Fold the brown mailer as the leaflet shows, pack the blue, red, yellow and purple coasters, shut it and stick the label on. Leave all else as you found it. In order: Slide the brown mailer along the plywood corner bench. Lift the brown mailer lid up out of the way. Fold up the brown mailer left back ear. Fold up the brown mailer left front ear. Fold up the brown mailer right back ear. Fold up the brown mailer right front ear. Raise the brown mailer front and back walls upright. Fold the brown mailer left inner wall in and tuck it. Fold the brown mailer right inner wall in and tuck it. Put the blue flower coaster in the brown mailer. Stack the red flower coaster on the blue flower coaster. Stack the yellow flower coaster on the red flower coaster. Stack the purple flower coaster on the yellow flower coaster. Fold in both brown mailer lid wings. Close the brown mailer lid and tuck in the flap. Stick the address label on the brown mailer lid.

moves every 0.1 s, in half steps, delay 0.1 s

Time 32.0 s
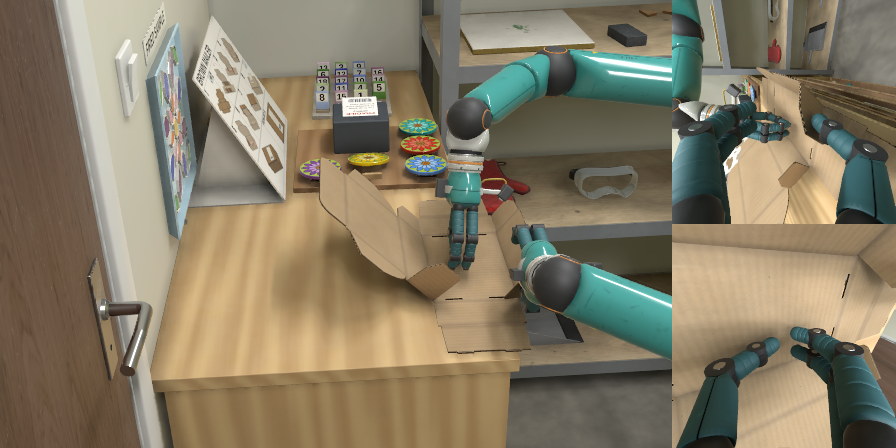C529 R543695572490591461508462408011t500487644i512515646m488515647e596642652 L562677542498543590501590457061t500540646i512462646m488462646e623656449

L480506560493500500500e461490535
L492516562491500502500
L504524555490500500500t500499499
L512528546490498500500
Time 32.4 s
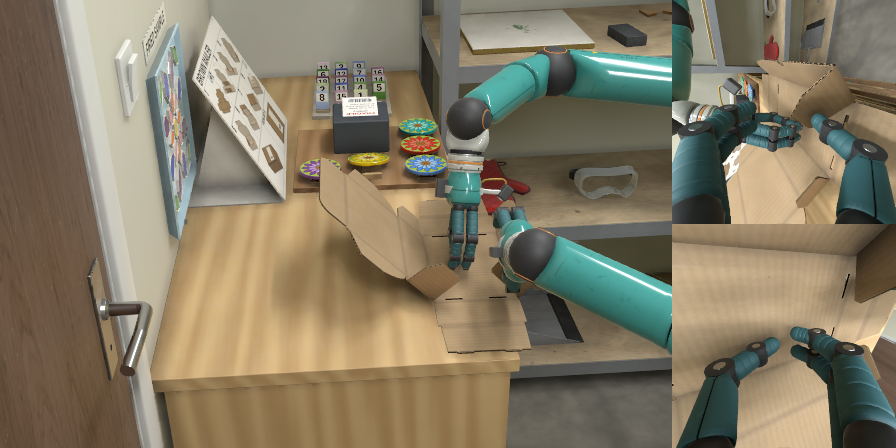C529 R543695572490591461508461408011t500487644i512515646m488515647e596642652 L559679555499548588500588452060t500540646i512462646m488462646e615655456

L519530535493498500500
L519524521497500500500
L499498476502500499500
L479470430509500498500
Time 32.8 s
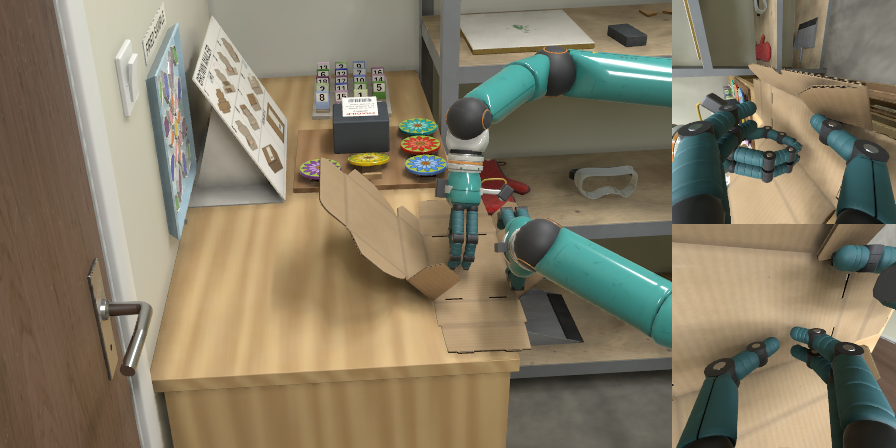C529 R543695572490591461508461408011t500487644i512515646m488515647e596642652 L563684561498552585501585448059t500538645i512462646m488462646e615656457

L483464405513498500500t500500501e543496457
Rt500473505 L498474398514496502500t500501501e556492448
L518484398513492500500e572490440
L533496402514490499500e587500439
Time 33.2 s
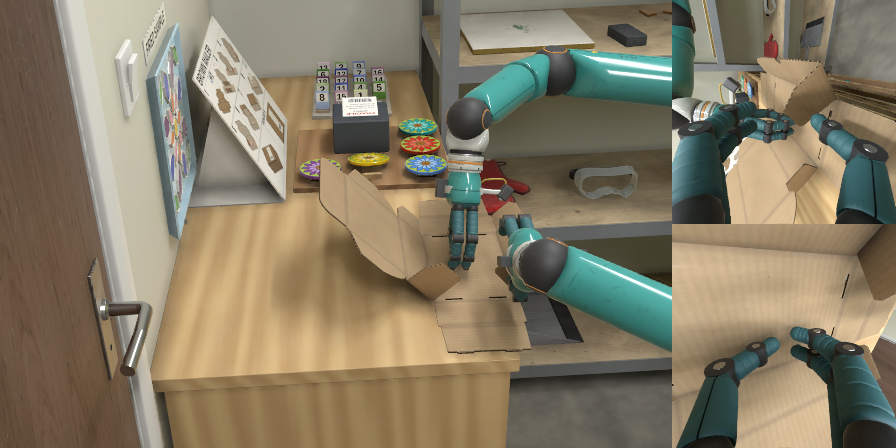C529 R543695572490591461508461408011t500486644i512515646m488515647e596642652 L561677539496544590501590456060t500539646i512462646m488462646e628654445

Rt500473506 L530506401513490500500e584512449
L519520403507492500500e571528464
L501534412504494499500e545546483
L487548427e517550499
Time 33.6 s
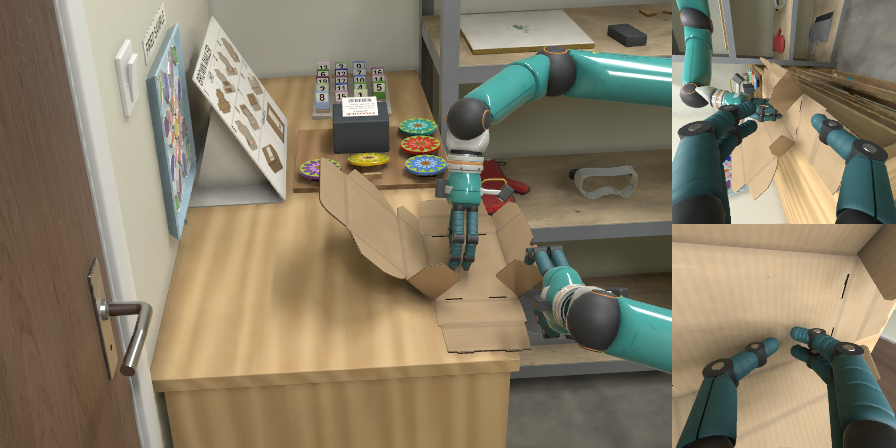C529 R543695572490591461508461408012t500486644i512515646m488515647e596642652 L567679518489538592504593462060t500539646i512462646m488462646e643659437

L482568456
Rt500474506 L482574489
L484550532
L484512562
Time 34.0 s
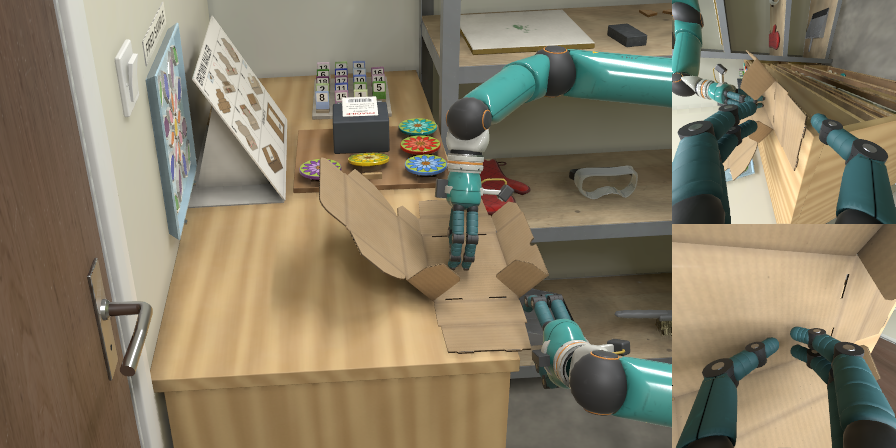C529 R543695572490591461508461408012t500486644i512515646m488515647e596642652 L564692510489537592505593463060t500539646i512462646m488462646e642669439

L484470555
L483444531
L482436526e476470505
Rt500475507 L479442536e468472511
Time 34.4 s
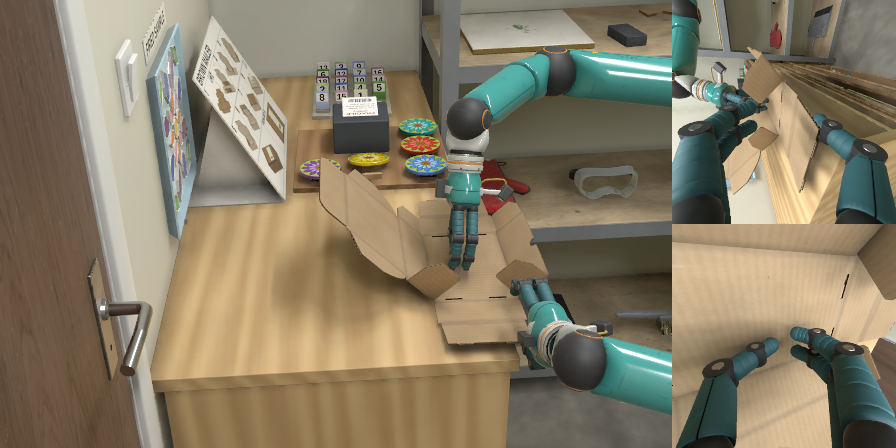C529 R543695572490591461508461408012t500486644i512515646m488515647e596642652 L561685520489537592505593463061t500540646i512462646m488462646e636666442

L478452550
L479460559t500498499
L481472567500500500500
L481482570
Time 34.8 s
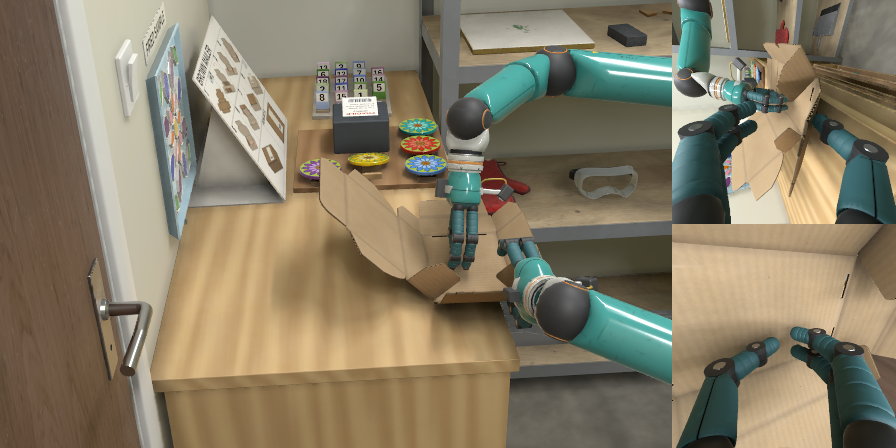C529 R543695572490591461508462408011t500486644i512515646m488515647e596642652 L557674531489537592505593463061t500540645i512462646m488462646e628664447

L482488569t500498500
L490492560e471492522
L520490520498500501500e506486491
Rt500474506 L552488476t500497500i500503500m500503500e544482459
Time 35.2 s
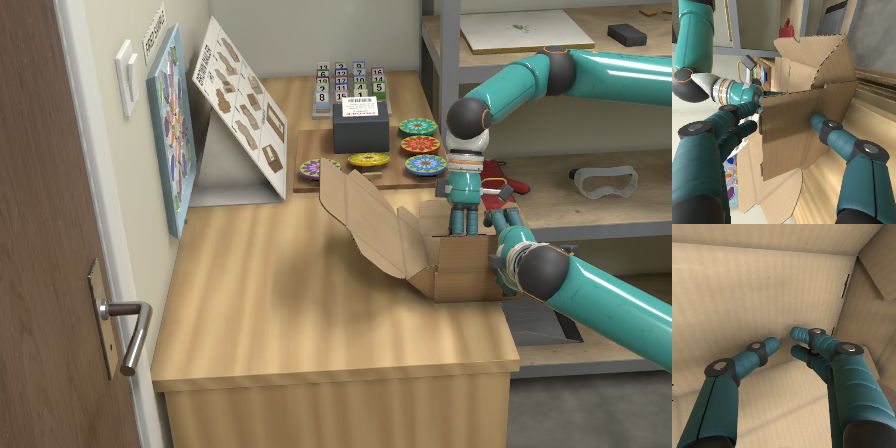C529 R543695572490591461508461408011t500487644i512515646m488515647e596642652 L555672545489537592505593463060t500539645i512462646m488462646e623663450

Rt500474506 L571486458497500500500t500496500
R504524509t500471505i500503500m500503500 L569480468493500498500t500493500i500506500m500506500
R501488522499502498500 L538466501483504498500t500495500i500503500m500503500
R499446538491502502500t500470504i500503500m500504500e517476542 L506454531473506501500t500494499i500506499m500506499
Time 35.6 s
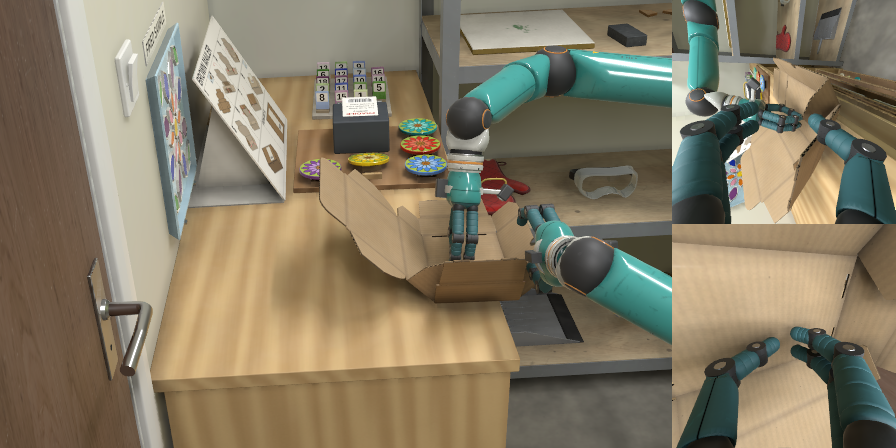C529 R543694572490592461508462408016t500483645i512516646m488516647e597641654 L569667538489542590505591458051t500534645i512466646m488466646e633655442

R494428555480500507500t500474500i500507500m500507500e526478563 L485454549467506503500t500498500i500503500m500503500
R493428563474496509500t500503498e534492575 L470466553464506505500t500492500i500508500m500508500
R491450567473494511500t500512497i500508500m500508500e540504575 L451492555456506506500t500490501i500511501m500511501
R485466567473492511500t500496498i500508500m500508500 L434516558450504508500t500489500i500511500m500511500
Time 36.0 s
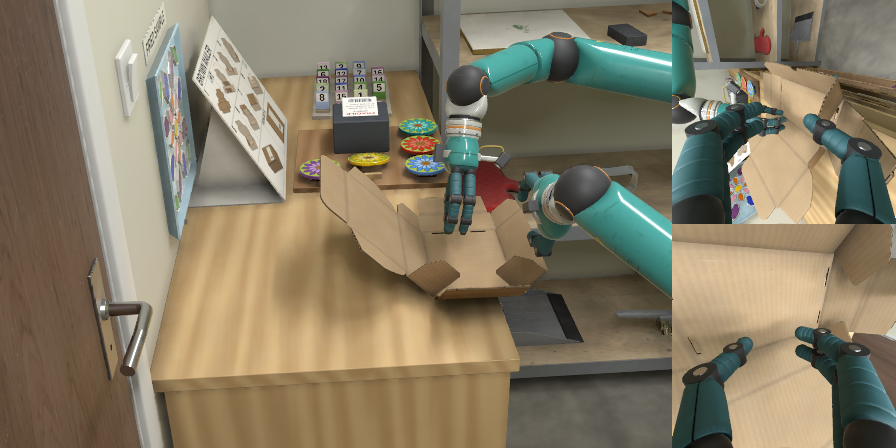C529 R542680584486584448511449415046t500459648i512522646m488522647e604639669 L565659548492563577500577437039t500528645i512472646m488471646e616645455

R482480569473492511500t500505498i500508500m500508500 L429542559450502510500t500490500i500511500m500512500
R481488567472492509500t500502499i500507500m500507500 L437564553453500508500t500495499i500504499m500504499
R481484565472492509500t500505499i500506500m500506500 L453580541462498506500t500498500i500502500m500502500
R480486563473494511500t500498500i500507500m500507500 L470594530471498505500t500496499i500503499m500503499
